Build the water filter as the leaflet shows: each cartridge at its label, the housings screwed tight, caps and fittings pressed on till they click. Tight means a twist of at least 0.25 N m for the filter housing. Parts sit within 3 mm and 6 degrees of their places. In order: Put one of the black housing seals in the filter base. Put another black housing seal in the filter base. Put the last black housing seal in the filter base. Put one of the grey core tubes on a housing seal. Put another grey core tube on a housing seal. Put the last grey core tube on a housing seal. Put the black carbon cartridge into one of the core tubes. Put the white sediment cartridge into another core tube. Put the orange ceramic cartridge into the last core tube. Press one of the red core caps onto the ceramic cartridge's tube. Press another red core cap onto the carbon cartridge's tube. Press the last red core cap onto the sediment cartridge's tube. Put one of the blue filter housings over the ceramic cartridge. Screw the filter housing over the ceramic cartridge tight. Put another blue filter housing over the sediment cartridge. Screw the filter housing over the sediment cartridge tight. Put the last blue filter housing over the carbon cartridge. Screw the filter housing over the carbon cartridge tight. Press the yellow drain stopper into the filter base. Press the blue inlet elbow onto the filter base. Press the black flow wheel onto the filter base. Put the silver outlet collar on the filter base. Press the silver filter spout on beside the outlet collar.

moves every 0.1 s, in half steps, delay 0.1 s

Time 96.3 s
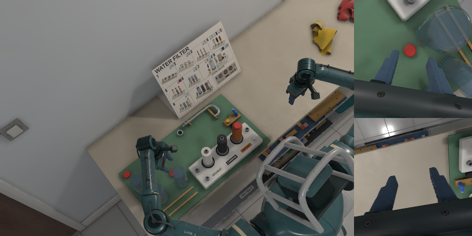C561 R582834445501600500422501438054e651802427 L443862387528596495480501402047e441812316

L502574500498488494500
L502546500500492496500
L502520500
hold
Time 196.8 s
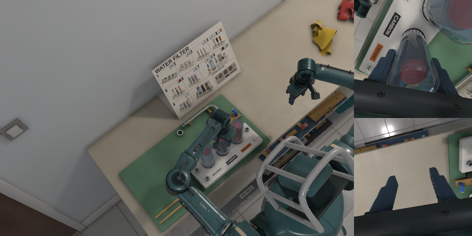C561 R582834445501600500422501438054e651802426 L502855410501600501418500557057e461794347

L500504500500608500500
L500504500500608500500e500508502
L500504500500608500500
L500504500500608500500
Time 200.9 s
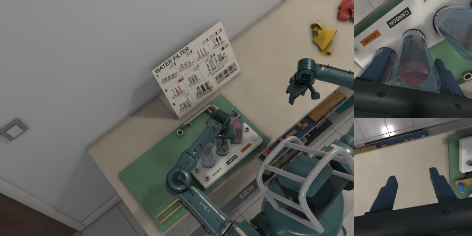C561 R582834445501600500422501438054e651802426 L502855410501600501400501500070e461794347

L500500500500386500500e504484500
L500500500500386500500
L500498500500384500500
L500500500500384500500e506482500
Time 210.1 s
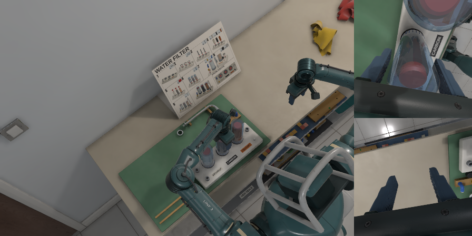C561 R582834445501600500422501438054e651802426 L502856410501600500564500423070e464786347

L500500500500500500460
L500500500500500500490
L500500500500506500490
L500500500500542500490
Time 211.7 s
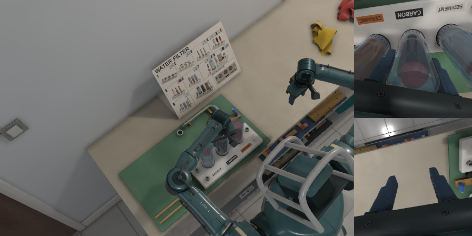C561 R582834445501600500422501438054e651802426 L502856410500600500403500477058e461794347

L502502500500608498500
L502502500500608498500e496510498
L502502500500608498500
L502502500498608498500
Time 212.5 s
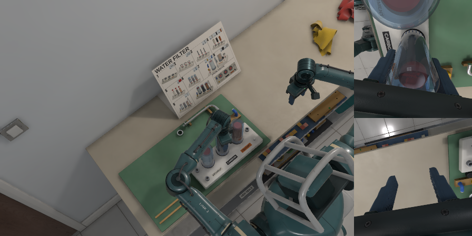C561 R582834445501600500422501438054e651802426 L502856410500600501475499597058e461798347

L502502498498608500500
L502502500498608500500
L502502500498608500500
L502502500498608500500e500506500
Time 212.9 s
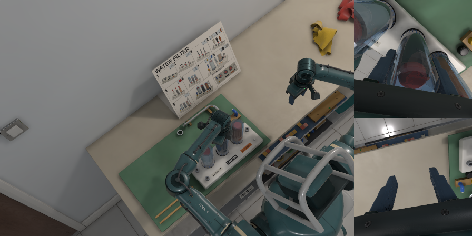C561 R582834445501600500422501438054e651802426 L502856410500600501549499587058e460799347

L502502500498608500500
L502502500498608500500
L500502500498608500500e502502502
L500502500500608500500
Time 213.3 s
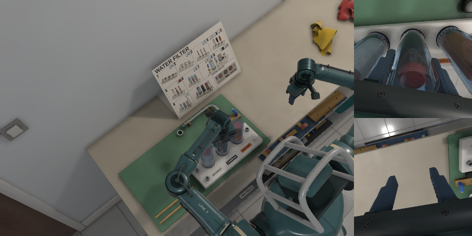C561 R582834445501600500422501438054e651802426 L502856410501600501596499528058e460801347

L500502500500600500500
L500502500500564500500
L500502500500526500500
hold
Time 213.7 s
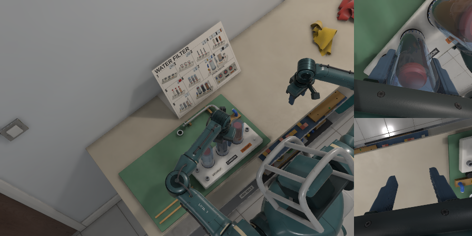C561 R582834445501600500422501438054e651802426 L502857410501600501593500464058e460802347

hold
L500502500500500500513
hold
L500500500
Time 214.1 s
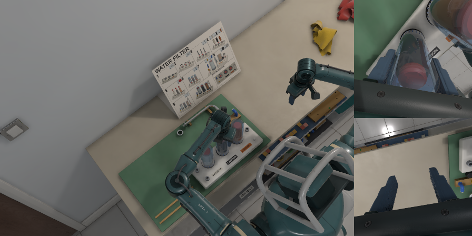C561 R582834445501600500422501438054e651802426 L502857410501600501592500462063e460802347

hold
L500498500500492500500
L500500500500456500500e502494502
L500500500500418500500
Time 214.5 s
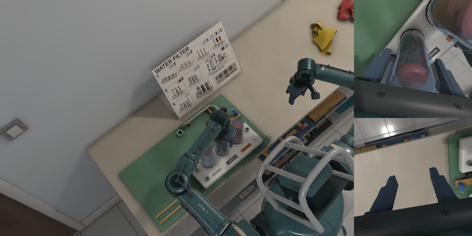C561 R582834445501600500422501438054e651802426 L502857410501600501593500463071e460802347

L500500500500398500500
L500500500500394500500e502494502
L500500500498394500500
L500498500500394500500
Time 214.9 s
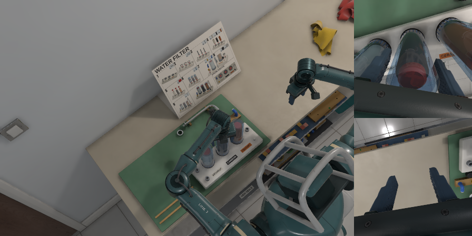C561 R582834445501600500422501438054e651802426 L502857410501600501596499528071e460801347

L500500500500394500500e502492502
L500500500500394500500
L500500500498392500500
L500500500498392500500e502490500
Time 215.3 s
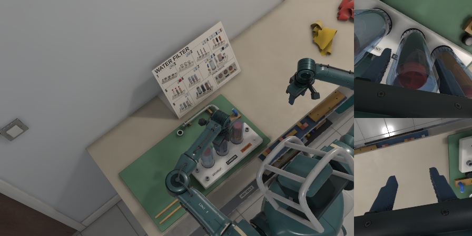C561 R582834445501600500422501438054e651802426 L502857410501600501551499586071e460800347

L500500500500394502500
L500500500500394502500
L500500500500394500500e500492498
L500500500500394500500
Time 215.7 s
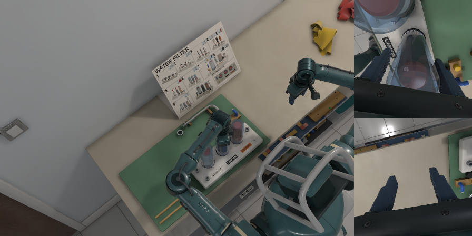C561 R582834445501600500422501438054e651802426 L502857410500600500476500597071e461798347

L500500500500394500500
L500500500500392500500e502488500
L500500500500392500500
L500498500500394500500
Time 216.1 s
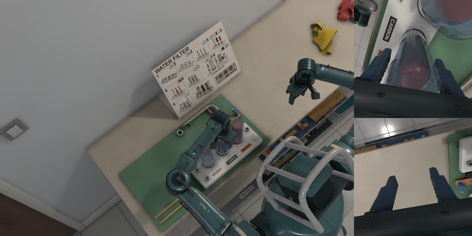C561 R582834445501600500422501438054e651802426 L502857410500600501416500554071e461796347

L500500500498394500500
L500500500500394500500e502490500
L500500500500392500500
L500500500500394500500e504484500
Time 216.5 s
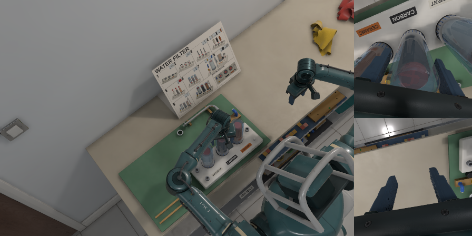C561 R582834445501600500422501438054e651802426 L502857410500600500402500480071e461795347

L500500500500394500500
L500500500500400500500
L500500500500436500500
L500500500500474500500
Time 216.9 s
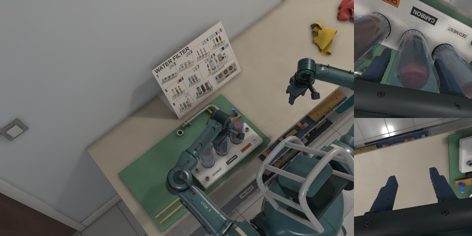C561 R582834445501600500422501438054e651802426 L502857410500600500441501419071e462792347

hold
hold
L500500500500502500460
L500500500500500500460
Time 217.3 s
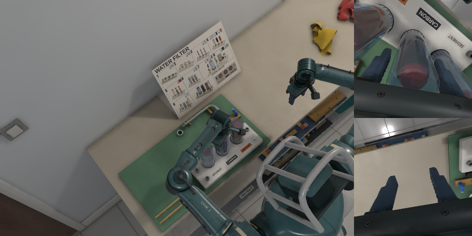C561 R582834445501600500422501438054e651802426 L502857410500600500451501413071e462792347

L500500500500500500460
L500500500500500500460
L500500500500500500490
L500500500500500500490
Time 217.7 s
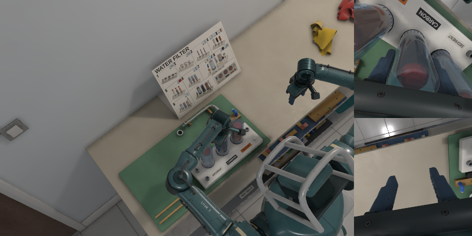C561 R582834445501600500422501438054e651802426 L502857410500600500451501413058e462792347

L500500500500506500490
L500500500500538500500e500500500
L500500500500572500500
L500500500500592500500
L500500500500596500500e498508500
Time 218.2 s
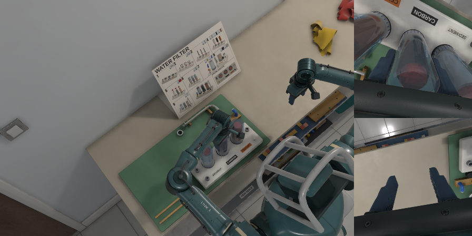C561 R582834445501600500422501438054e651802426 L502857410500600500431500428058e462793347

L500500500500596498500
L500500500500594498500
L500500500500594498500e498508500
L502500500500594498500
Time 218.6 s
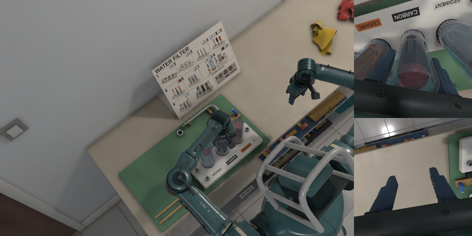C561 R582834445501600500422501438054e651802426 L502857410500600500401500488058e461795347

L502500500500594498500
L502500500500588498500
L502500500500558498500
hold
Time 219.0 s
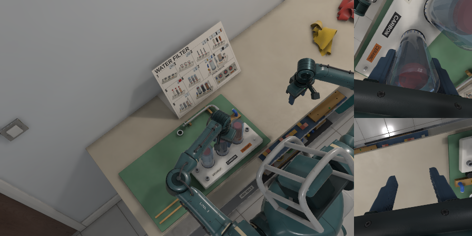C561 R582834445501600500422501438054e651802426 L502857410500600501414500551058e461797347

hold
hold
L500500500500506498513
L500496500
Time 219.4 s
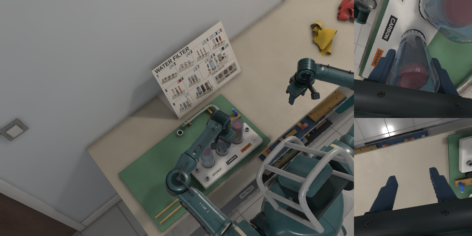C561 R582834445501600500422501438054e651802426 L502857410500600501418500558058e461797347

L500476500e502480498
L500450500e504470498
L498420506e510458500
L496408510500498500500
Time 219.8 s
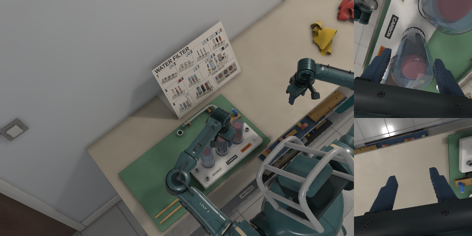C561 R582834445501600500422501438054e651802426 L502850410501600501420500560071e461794347

L496430512500486500500
L498464514502470500500
L496484516504462500500
L494486520504462502500
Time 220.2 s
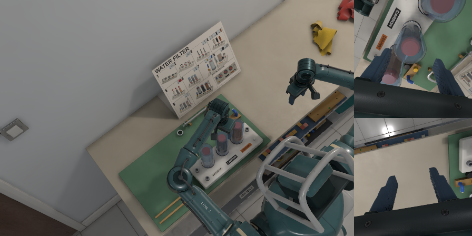C561 R582834445501600500422501438054e651802426 L501838413501600502412500548071e463787347

L492484522504462502500
L492484522504462500500
L492486522506462500500
L494486522506462500500e512486504
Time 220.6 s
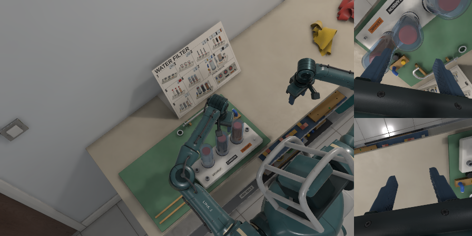C561 R582834445501600500422501438054e651802426 L499834417500600505403499522071e465786348

L494484522506462500500e514484506
L492484522504462500500e514486506
L492484524504462500500
L492486524504462500500
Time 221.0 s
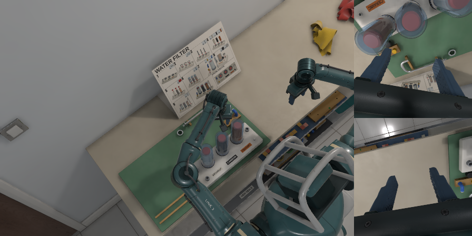C561 R582834445501600500422501438054e651802426 L498831422498600508400498495071e468783349

L492486522506464500500
L492486522506464502500
L492486520506462502500
L494486520504462500500
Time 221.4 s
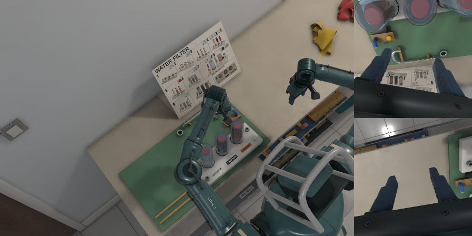C561 R582834445501600500422501438054e651802426 L496828427495599510405499468071e471782351

L494490516504462500500
L494494514504462500500
L496498512506462500500e512490504
L494500512506462500500
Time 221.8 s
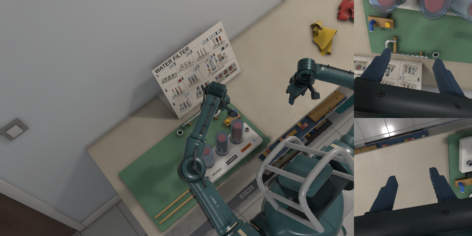C561 R582834445501600500422501438054e651802426 L495826430492599511418500443071e474781353

L494508514504464502500
L494518516502466502500
L496524512502470502500
L498520506502478502500
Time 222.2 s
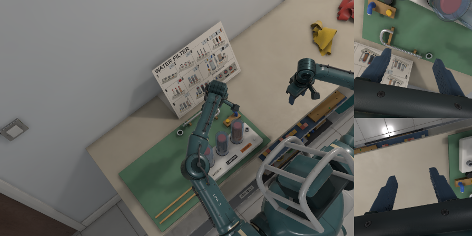C561 R582834445501600500422501438054e651802426 L494829433489599511435501424071e477780355

L498512500502488502500
hold
hold
L500500500
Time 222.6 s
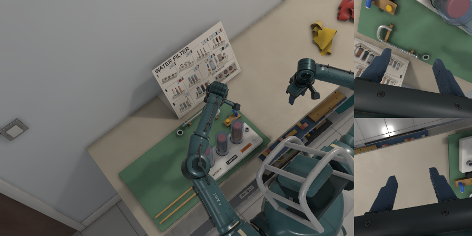C561 R582834445501600500422501438054e651802426 L493831433487598511441501419071e478782356

hold
B500496500
B501488500
B502479500
B502473500
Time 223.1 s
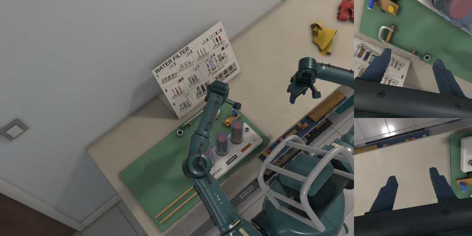C561 R584834446501600500422501438054e652802428 L495831435487598511441502419071e479782357

B502469500
B502468500
B502470500
B502475500
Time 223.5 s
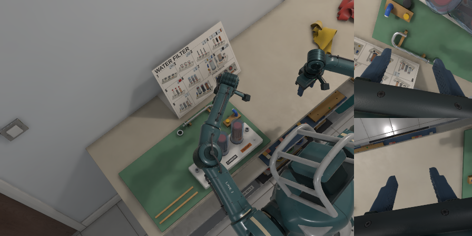C561 R594834455501600500422501438054e661802436 L505831444487598511441501419071e488782365

B502482500
B501491500
hold
hold
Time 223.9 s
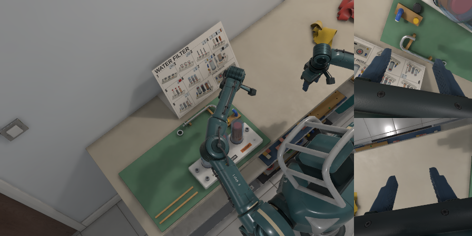C561 R599834460501600500422501438054e667802442 L510831449487598511441501419071e494782371

L500522498500500500460 B500500500
L502550500
L502578502
L500594502
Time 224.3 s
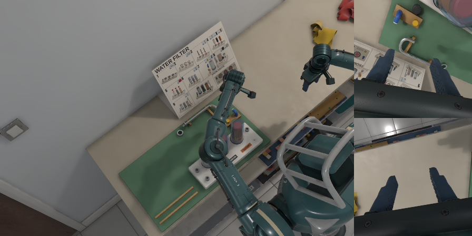C561 R599834460501600500422501438054e667802442 L510837448487598511441501419056e493784371

L500604500e492544508
L500604500
L500602498
L500600498
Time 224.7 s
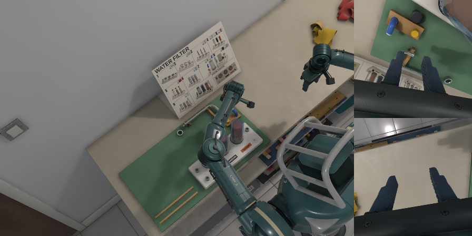C561 R599834460501600500422501438054e667802442 L510859449486598511441501419031e491793373

L500582500
L500558500
L500530500
hold
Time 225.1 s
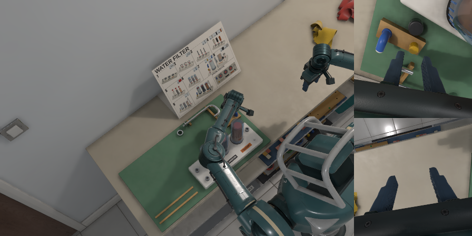C561 R598834460501600500422501438054e667802442 L510874448486598511441501419031e491803374

hold
hold
L500516500e504500502
L500532500
L500540500
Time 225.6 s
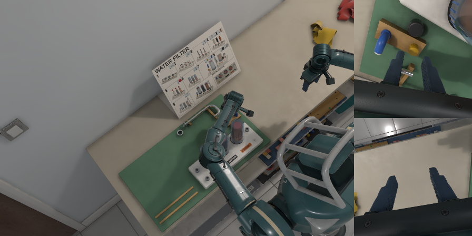C561 R598834460501600500422501438054e667802442 L510876449487598511441501419031e491804374

L498536502
L498522502
hold
hold
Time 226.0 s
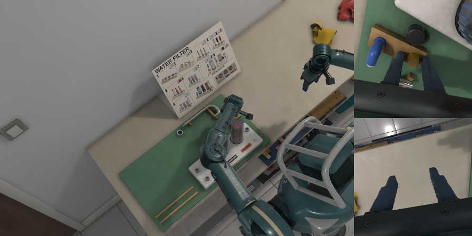C561 R598834460501600500422501438054e667802442 L509883449487598511441501419031e493808375

L500500500500500500470
hold
hold
hold
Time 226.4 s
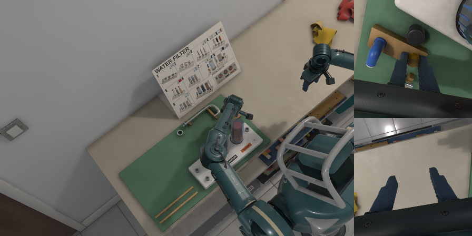C561 R598834460501600500422501438054e667802442 L509883449486598511441501419017e493808375

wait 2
L502496500
L502476498
L500450494
L502424482500502500500
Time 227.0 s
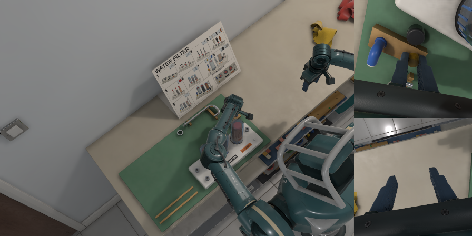C561 R598834460501600500422501438054e667802442 L510881449486598511441501419016e492807375

L502408470498504500500e474436478
L504398466498504500500
L504396464498504500500
L504398462500504500500
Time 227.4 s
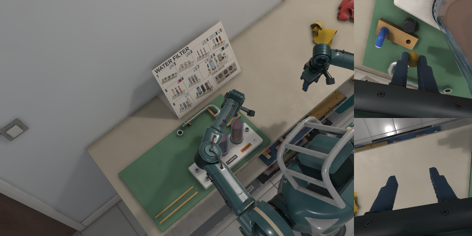C561 R598834460501600500422501438054e667802442 L510863444486598512440501420016e487795370

L502400460500506500500e478440464
L499404452498506500500e477442458
L493412440498506500500e471448450
L483430424498506500500e459458435
